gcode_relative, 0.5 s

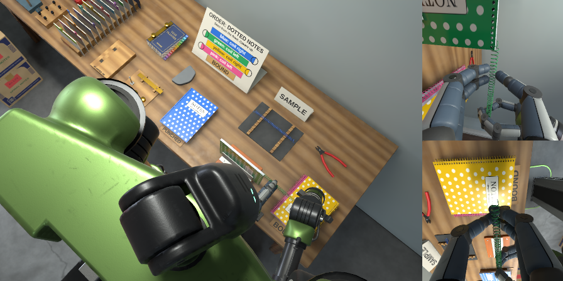R 376 -147 144, 0 1 -100, -100 2 0, 0, tips 0 0 142, 12 2 145, -12 3 145. L 368 -27 162, 99 -3 -14, 13 -4 99, 9, tips 0 13 144, 12 -13 146, -12 -13 146. Base. Camera 33 -53 1336, 26 23 -94, 65 -76 -1

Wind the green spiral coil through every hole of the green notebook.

T2 G91 G1 X0.0 Y0.0 Z0.0 A0.0 B0.0 C0.0 S0.0
T2 M100 (thumb) 0.0 -3.8 -1.0
T2 M100 (index) 0.0 3.3 -1.0
T2 M100 (middle) 0.0 3.6 -2.0
